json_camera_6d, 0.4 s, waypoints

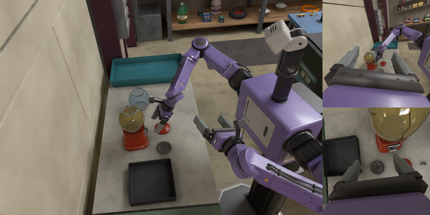R -31 88 1402, -45 70 55, -16 -67 73, 94. L 167 43 907, -38 -56 73, 88 1 47, 94. Base. Camera 1222, -6 -72 -69
{"right": {"position": [-0.031, 0.088, 1.402], "rotation": [-0.876, -0.242, -0.417, -0.161, -0.669, 0.726], "gripper": 0.094}, "left": {"position": [0.167, 0.043, 0.907], "rotation": [0.270, -0.825, -0.496, 0.883, 0.008, 0.469], "gripper": 0.094}, "base": [0.000, 0.000, 0.000]}

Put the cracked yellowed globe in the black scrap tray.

{"right": {"position": [-0.142, -0.027, 1.351], "rotation": [-0.877, -0.293, -0.381, -0.089, -0.680, 0.728], "gripper": 0.094}, "left": {"position": [0.167, 0.043, 0.907], "rotation": [0.270, -0.826, -0.495, 0.883, 0.007, 0.469], "gripper": 0.094}, "base": [0.000, 0.000, 0.000]}
